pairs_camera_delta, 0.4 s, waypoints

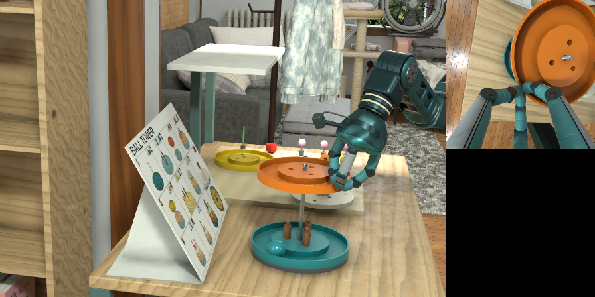R 232 69 1268, -27 85 46, 45 -32 84, 0, tips 0 -4 149, 10 6 153, -7 4 151. Base. Camera 585, 3 -96 -27

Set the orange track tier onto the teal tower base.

position x=-1 y=+40 z=+11 rotation rx=+0.2 ry=-0.1 rz=+0.2 grip=+21 thumb thumb_x=+0 thumb_y=+17 thumb_z=-11 index index_x=-30 index_y=-18 index_z=-23 middle middle_x=+24 middle_y=-14 middle_z=-20 | base forward=+0 left=+0 turn_left=+0.0
